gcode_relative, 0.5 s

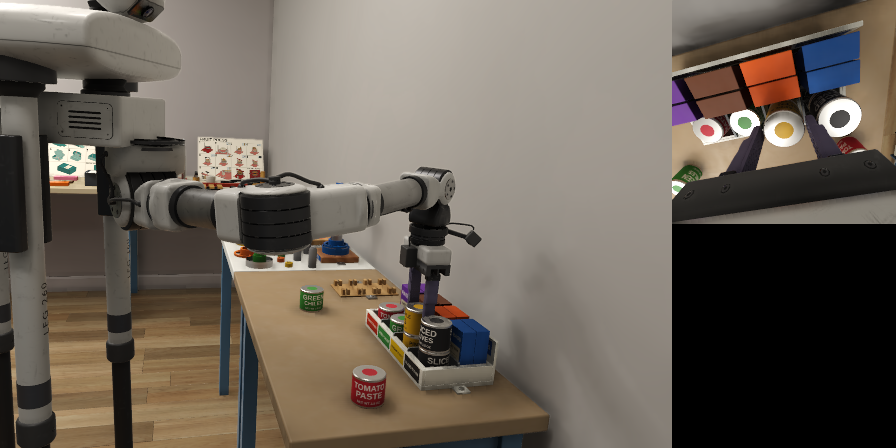R 745 37 111, 0 0 -100, 32 -95 0, 58. Base. Camera 621 -958 452, -4 98 -20, 100 6 6

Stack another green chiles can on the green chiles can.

G91 G1 X-30.7 Y31.1 Z22.8 A0.0 B-0.1 C0.5 S67.9
